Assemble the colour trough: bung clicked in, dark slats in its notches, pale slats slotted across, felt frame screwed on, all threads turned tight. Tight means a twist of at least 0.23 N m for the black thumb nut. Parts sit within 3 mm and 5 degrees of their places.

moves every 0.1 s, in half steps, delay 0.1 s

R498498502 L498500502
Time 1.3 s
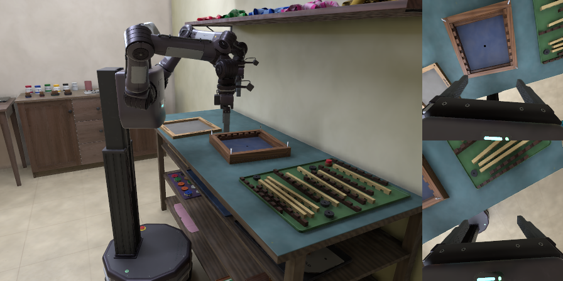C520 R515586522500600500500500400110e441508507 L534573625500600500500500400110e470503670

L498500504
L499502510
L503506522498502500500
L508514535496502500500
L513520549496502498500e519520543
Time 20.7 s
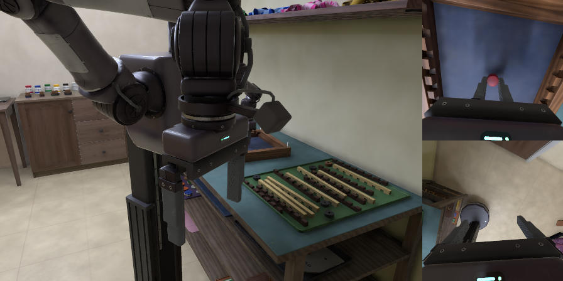C520 R500559334500600500438500421110e433482366 L551644639500600500536500407024e519540579

L498508500
L498508500
L498510500
L496512500
L496514500
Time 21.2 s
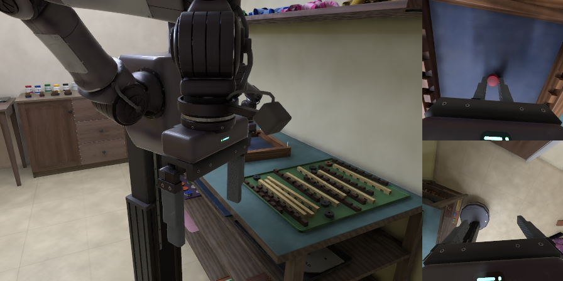C520 R500559333500600500438500421110e433482366 L551646639500600500536500407024e520542579

hold
hold
hold
L496506500
L496500500500500500511
hold
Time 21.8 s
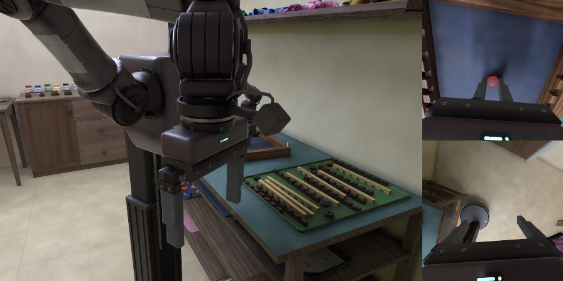C520 R500560333500600500438500421110e432482366 L551647638500600500536500407024e520543579

hold
hold
hold
hold
L498494500
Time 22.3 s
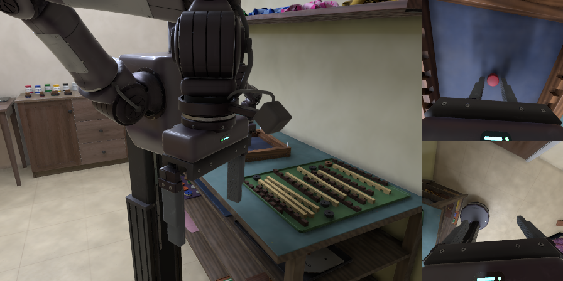C520 R500559334500600500438500421110e433482366 L551647639500600500536500407035e519543579

L498482500
L498474500
L500480498
hold
hold
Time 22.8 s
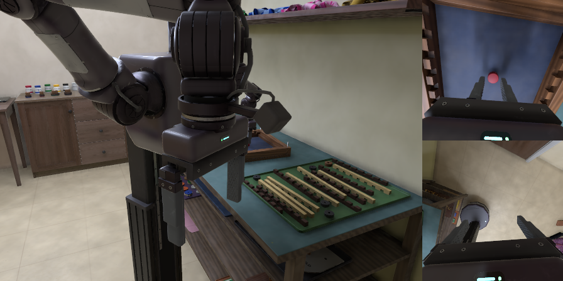C520 R500559334500600500438500421110e433482366 L551643639500600500536500407035e518540579

L498500500500500500465
hold
hold
hold
hold
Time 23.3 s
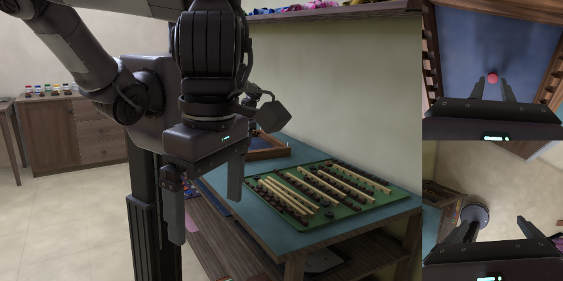C520 R500559334500600500438500421110e433482366 L551643639500600500536500407027e518540579

hold
hold
L498504500
L498510500
L498512500
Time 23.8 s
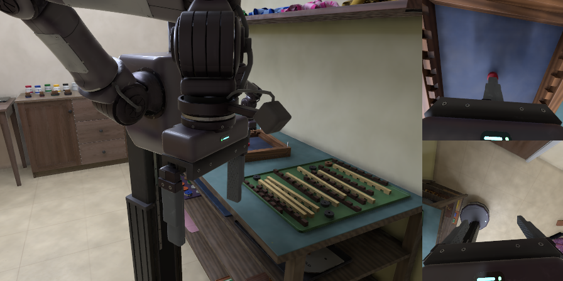C520 R500559334500600500438500421110e433482366 L551644639500600500536500407000e519540579

L498512500
L498516500
L500520500
L500524500
L500526500
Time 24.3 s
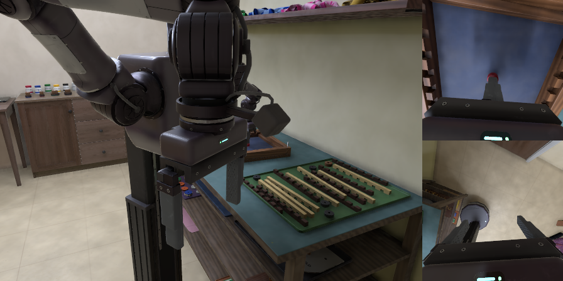C520 R500560333500600500438500421110e433482366 L551645638501600501536501407000e520542579

hold
L500520500
L500512500
L500500500
L500490500
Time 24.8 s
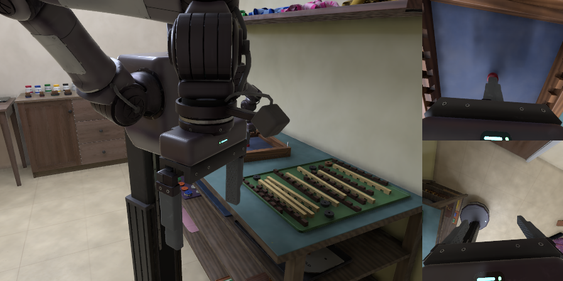C520 R500560333500600500438500421110e432482366 L551646639501600501536501407000e520542579

L498482500
L496482498
hold
hold
hold
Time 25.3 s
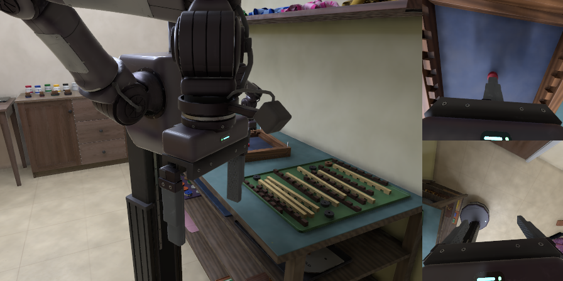C520 R500559334500600500438500421110e433482366 L551643639500600500536500407000e518540579

hold
hold
L498500500
L498500500
L498500500
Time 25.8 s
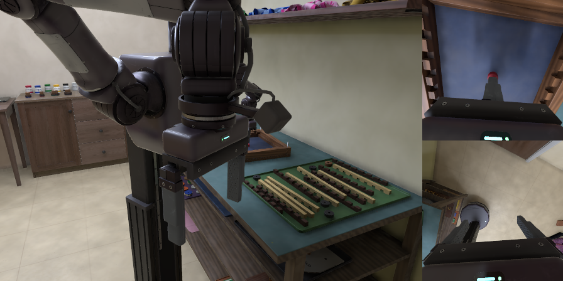C520 R500559334500600500438500421110e433482366 L551644639500600500536500407000e519540579

hold
hold
L498480500
L500458496500500500518
L511440485500502500500
L530434468500506500500
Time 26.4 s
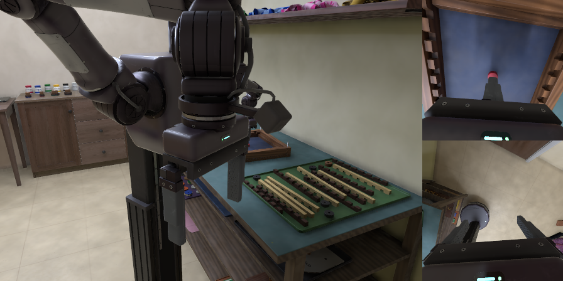C520 R501559334500600500438500421110e433482366 L551641639500600500536500407000e517537580

L556454444500518500500
L577482423498530500500
L586496416498542500500
L588498416500548500500
L588500416500550500500
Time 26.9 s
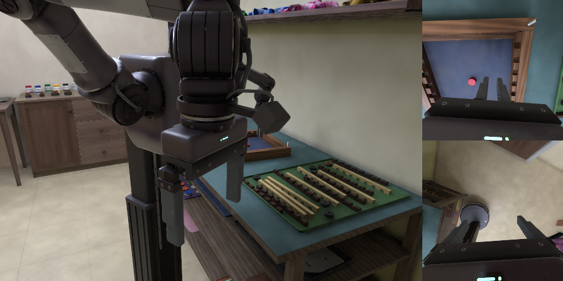C520 R500559333500600500438500421110e433482366 L566630625500600500519500402018e517529579

L586500416500550500500
L586498414500552500500
L584496415500552500500e557502494
L586498416498550498500e559510492
L586498416498550498500
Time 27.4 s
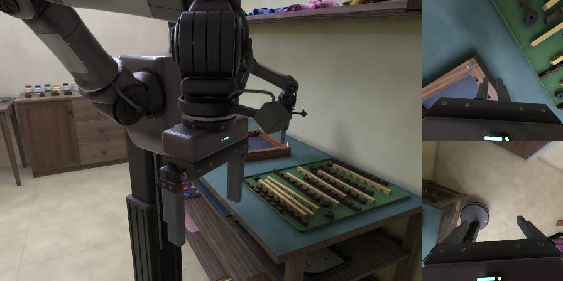C520 R500559333500600500438500421110e433482366 L593630599500600501465500406018e530527578

L586498416500550500500
L586498416500550500500
L586498416500550500500
L586498418500550500500
L584500417500544498500
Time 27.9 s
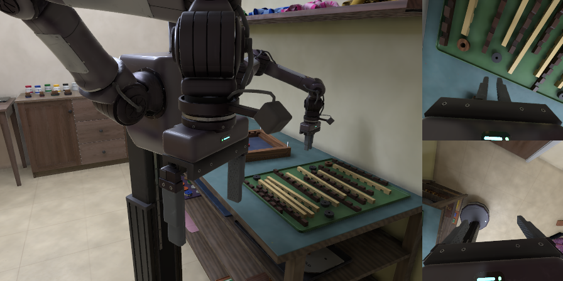C520 R501559334500600500438500421110e432482366 L615630577500600500429500430018e550530572

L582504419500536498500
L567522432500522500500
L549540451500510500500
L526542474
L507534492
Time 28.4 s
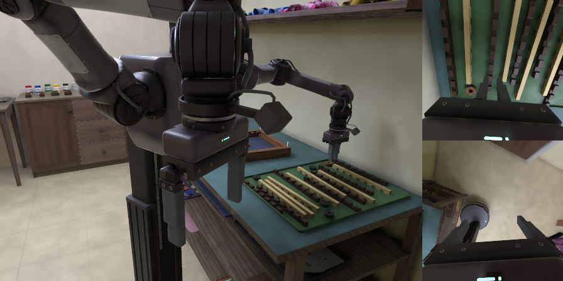C520 R501559333500600500438500421110e432482366 L638635555499600500410499457018e570539559

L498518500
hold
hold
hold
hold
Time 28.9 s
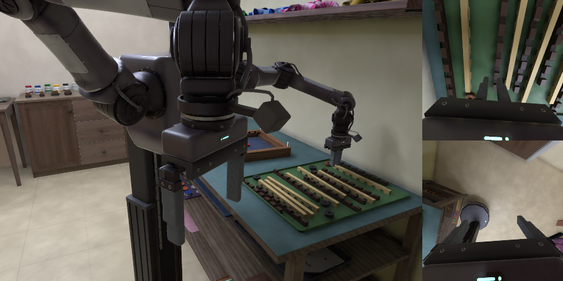C520 R500559334500600500438500421110e432482366 L639640554500600500410500457018e572541557

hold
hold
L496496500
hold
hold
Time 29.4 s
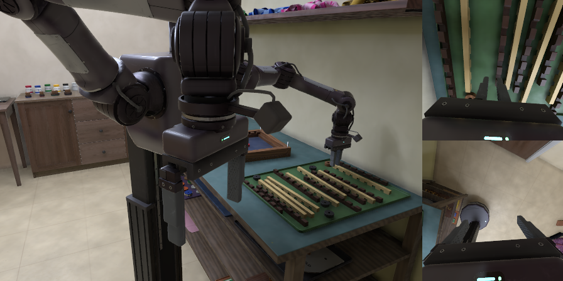C520 R500559334500600500438500421110e432482366 L640640554500600500410500457018e572541557

hold
L499498484
L500498468
L503498452
L504496446
L503496452
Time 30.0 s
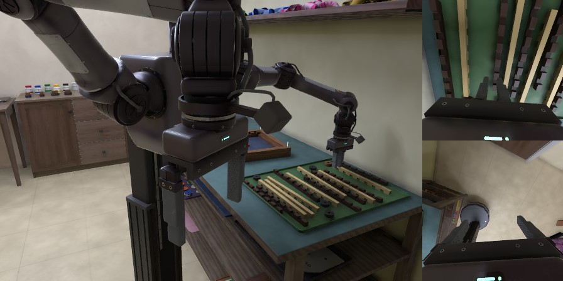C520 R500559334500600500438500421110e432482366 L640640548500600500410500457018e573541556

L502498466
L499498482
hold
hold
hold
